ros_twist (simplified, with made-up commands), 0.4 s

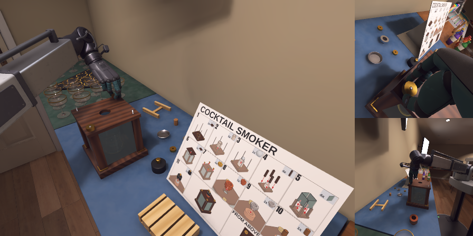R 671 213 1080, 1 0 -100, 1 -100 0, 20, tips 15 29 122, 24 64 123, 5 63 122, -8 29 64, -17 31 56. Base. Camera 251 -439 1457, 65 52 -56, 61 -79 -2

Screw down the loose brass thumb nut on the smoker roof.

twist: {linear: {x: 0.001, y: -0.002, z: -0.002}, angular: {x: 0.00, y: 0.00, z: 1.32}}
gripper: {position: 0.023}
thumb: {thumb_x: -0.005, thumb_y: -0.034, thumb_z: 0.010}
index: {index_x: 0.003, index_y: 0.021, index_z: 0.004}
middle: {middle_x: 0.000, middle_y: 0.009, middle_z: 0.002}
ring: {ring_x: 0.000, ring_y: -0.001, ring_z: 0.004}
little: {little_x: 0.000, little_y: 0.000, little_z: 0.000}
cmd_vel: {linear: {x: 0.000, y: 0.000}, angular: {z: 0.000}}
